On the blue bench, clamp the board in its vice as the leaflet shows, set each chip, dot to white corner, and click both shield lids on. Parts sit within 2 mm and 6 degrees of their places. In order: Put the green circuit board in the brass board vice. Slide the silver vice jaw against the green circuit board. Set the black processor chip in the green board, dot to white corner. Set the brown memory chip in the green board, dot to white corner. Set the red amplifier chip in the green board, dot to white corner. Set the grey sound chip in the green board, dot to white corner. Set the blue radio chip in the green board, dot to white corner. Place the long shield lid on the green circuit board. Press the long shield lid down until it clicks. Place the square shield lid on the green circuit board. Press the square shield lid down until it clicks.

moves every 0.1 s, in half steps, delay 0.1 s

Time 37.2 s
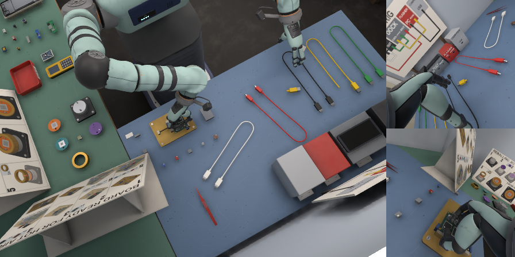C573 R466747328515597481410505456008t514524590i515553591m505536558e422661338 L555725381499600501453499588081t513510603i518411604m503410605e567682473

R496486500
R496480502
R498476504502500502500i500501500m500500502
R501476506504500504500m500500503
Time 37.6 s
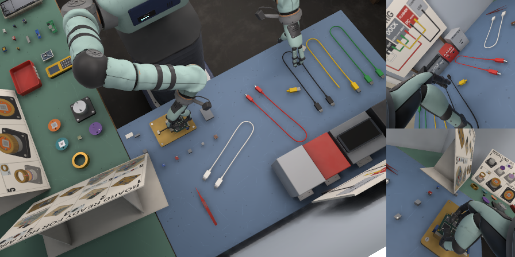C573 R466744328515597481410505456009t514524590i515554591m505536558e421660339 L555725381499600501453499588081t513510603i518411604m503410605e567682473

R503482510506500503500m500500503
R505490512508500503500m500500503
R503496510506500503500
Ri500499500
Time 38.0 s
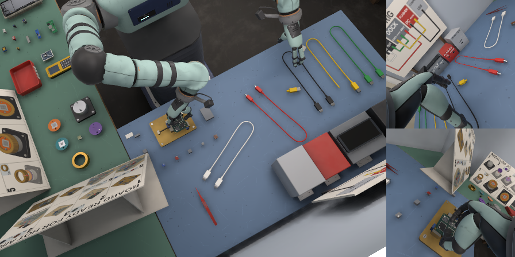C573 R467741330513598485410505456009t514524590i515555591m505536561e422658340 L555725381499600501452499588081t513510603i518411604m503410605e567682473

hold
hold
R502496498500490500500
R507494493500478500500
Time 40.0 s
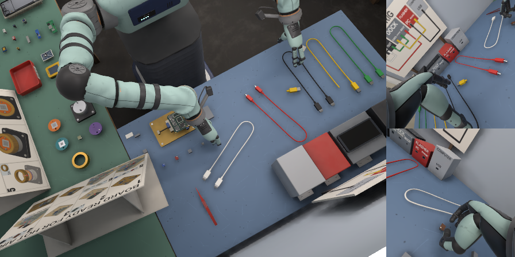C573 R493744317512598512548505412009t514524590i515554591m505536562e410664332 L555725381499600501453499588081t513510603i518411604m503410605e567681473

hold
hold
R502506500
R506516497
R504520498
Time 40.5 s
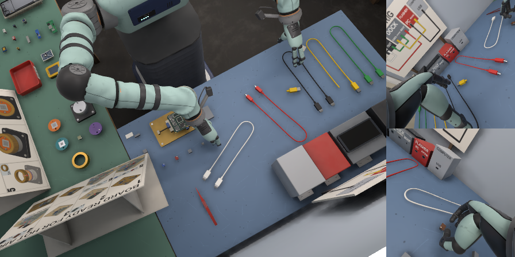C573 R493745317513598512548505412009t514524590i515554591m505536562e410665332 L555725381499600501453499588081t513510603i518411604m503410605e567681473

R502520500
R500514500
R498506500
R498502502
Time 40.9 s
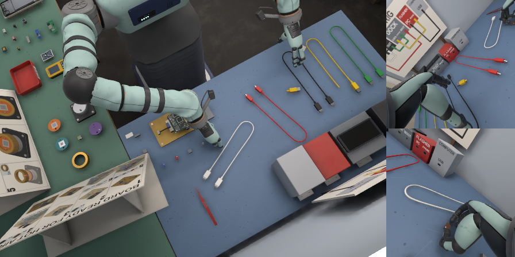C573 R494749316513598512548505412009t514524590i515554591m505536562e412668331 L555725381499600501453499588081t513510603i518411604m503410605e567681473

hold
hold
Rt500502500i500497500
Rt500505500i500495500
hold
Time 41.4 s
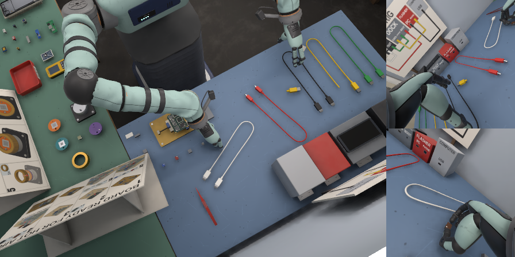C573 R494750316513598512548505412008t514524590i515554592m505536562e412669331 L555725381499600501452499588081t513510603i518411604m503410605e567681473

Ri500495500
Ri500495500
Rt500498499i500498499
Rt500499499m500500498
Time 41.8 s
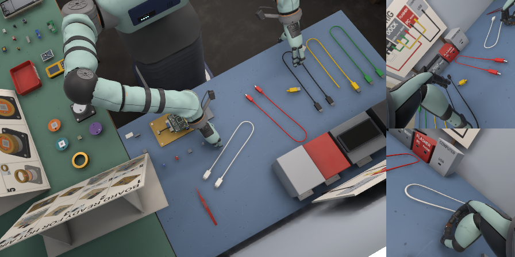C573 R494750316513598512548505412002t514528591i515549592m505536562e412669331 L555725381499600501453499588081t513510603i518411604m503410605e567681473

Rt501502499i501497498
Rm500500497
Ri500498500
Rm500500498
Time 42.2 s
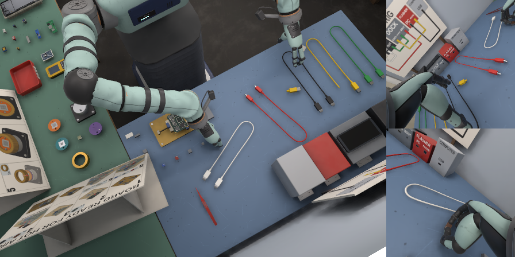C573 R494750316513598512548505412003t515527590i516548591m505536560e412669331 L555725381499600501453499588081t513510603i518411604m503410605e567681473

hold
Rm500501498
hold
R496496500
R496492500500502500500
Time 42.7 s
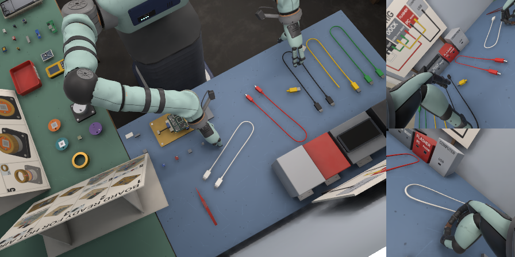C573 R494750316513598512548505412003t515527590i515548592m505537557e412669331 L555725381499600501452499588081t513510603i518411604m503410605e567681473

R496486502
R496480502
R496476502500506500500
R496474500500514500500t500503499i500498499
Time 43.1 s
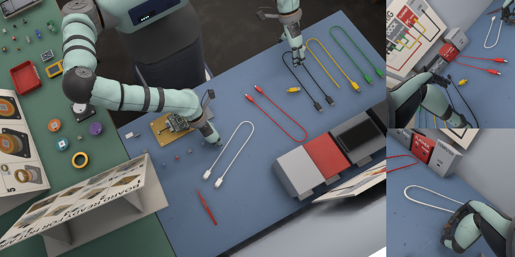C573 R494748316513598512547505412003t515527590i515548592m505537557e412667332 L555725381499600501453499588081t513510603i518411604m503410605e567681473

R496474500500522500500
R494474503500528500500
R492478503500534500500
R490484503500536500500
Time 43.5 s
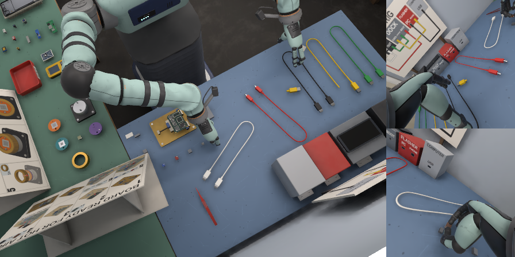C573 R494742316515598510533505406002t515527591i515548591m505537557e413663334 L555725381499600501452499588081t513510603i518411604m503410605e567681473

R490490503500536500500
R488494503500538500500
R486496505500538500500
R484498505500536498500
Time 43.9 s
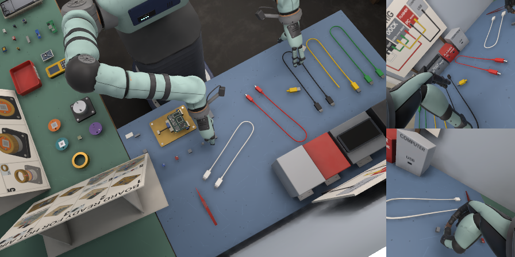C573 R492741317517598506505505400002t515527591i515548591m505537557e417661336 L555725381499600501452499588081t513510603i518411604m503410605e567682473

R484498505498536498500
R482498506498538500500
R480496506500538500500
R480496506500538500500
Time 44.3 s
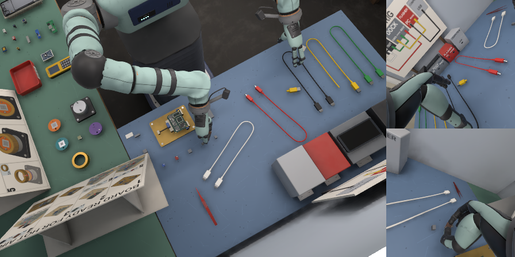C573 R489741318519598500476505403002t515527591i515548591m505537557e421660338 L555725381499600501452499588081t513510603i518411604m503410605e567682473

R481498508500536500500
R479498508500536500500
R478496506500538500500
R481496508500538500500
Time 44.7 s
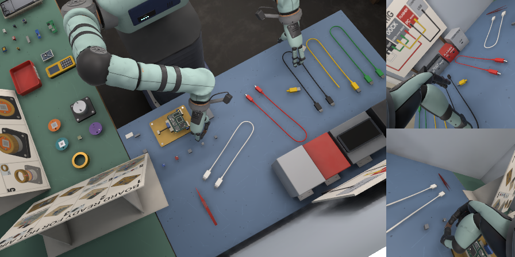C573 R485741319519598495450505414002t515527591i515548591m505537557e424659340 L555725381499600501452499588081t513510603i518411604m503410605e567682473

R481498508498536498500
R480498506498536498500
R480498506500538500500
R480498506500536500500
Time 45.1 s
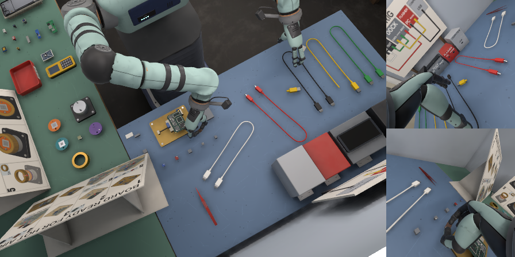C573 R481741320518598489427505432002t515527591i515548591m505537557e427660341 L555725381499600501453499588081t513510603i518411604m503410605e567682473

R482498506498536500500
R482498506498538500500
R480496506500538500500
R480496506500536500500
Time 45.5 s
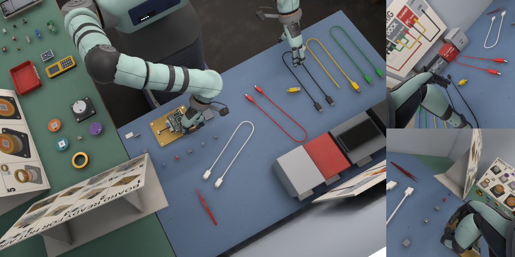C573 R478741321514598483411505455002t515527591i515548591m505537557e429661342 L555725381499600501453499588081t513510603i518411604m503410605e567682473

R480498506500536500500
R480498506500538500500
R480498506498538500500
R480498506498536500500
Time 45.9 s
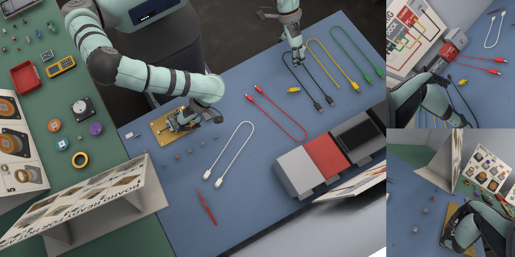C573 R474741323508598480402505483002t515527591i515548591m505537557e429663341 L555725381499600501453499588081t513510603i518411604m503410605e567682473

R480496506500536500500
R480496506498538500500
R480498506498538500500
R480498504500536500500
